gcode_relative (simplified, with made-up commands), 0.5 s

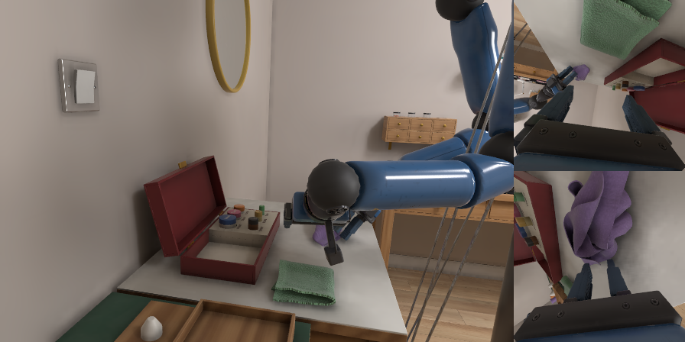R 337 -103 31, 57 35 -75, -64 -39 -67, 30. L 413 176 156, 15 -82 -56, 98 18 0, 90. Base. Camera 388 845 404, 21 -96 -21, -98 -22 3

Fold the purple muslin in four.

T1 G91 G1 X17.0 Y10.0 Z-1.8
